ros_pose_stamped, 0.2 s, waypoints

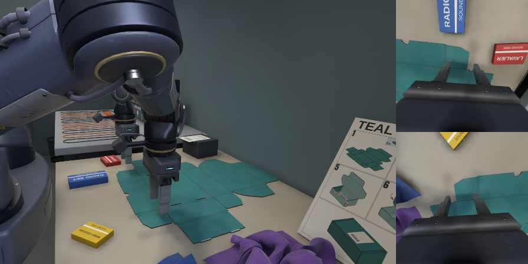R 402 -164 57, 0 6 -100, 0 100 6, 56. L 401 166 55, 0 -6 -100, 0 100 -6, 56. Base. Camera 218 -674 350, 47 85 -23, 88 -47 4
right_pose: {position: {x: 0.4017, y: -0.1640, z: 0.0565}, orientation: {x: 0.002, y: -1.000, z: -0.031, w: 0.000}}
right_gripper: {position: 0.0557}
left_pose: {position: {x: 0.4012, y: 0.1665, z: 0.0554}, orientation: {x: 0.000, y: -1.000, z: 0.032, w: 0.000}}
left_gripper: {position: 0.0557}
base: {forward: 0.0000, left: 0.0000, turn_left: 0.000}

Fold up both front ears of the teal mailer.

right_pose: {position: {x: 0.4015, y: -0.1637, z: 0.0562}, orientation: {x: 0.003, y: -1.000, z: -0.031, w: 0.000}}
left_pose: {position: {x: 0.4011, y: 0.1667, z: 0.0553}, orientation: {x: 0.000, y: -0.999, z: 0.032, w: 0.000}}
base: {forward: 0.0001, left: 0.0000, turn_left: 0.000}
